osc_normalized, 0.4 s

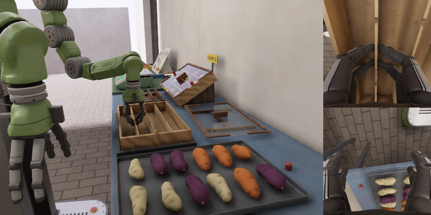R 275 -538 145, 0 0 -100, 0 100 0, 126, tips 18 -74 147, 18 74 147, -18 74 147, -18 -74 147. L 428 -25 44, -4 1 -100, 99 12 -4, 2, tips 19 7 146, 18 -11 146, -18 -10 146, -18 8 146. Base. Camera 489 -951 398, 6 95 -31, 100 -8 -4

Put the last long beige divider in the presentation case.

[0.000, 0.000, 0.000, 0.000, 0.000, 0.000, -1.00, 0.000, 0.000, 0.000, 0.000, 0.000, 0.000, 0.000, 0.000, 0.000, 0.000, 0.000, 0.000, 0.000, 0.000, 0.000, 0.000, 0.000, 0.000, 0.68, 0.000, 0.065, 0.008, 0.000, -0.048, 0.008, 0.000, -0.048, 0.008, 0.000, 0.064, 0.008, 0.000, 0.000, 0.000]
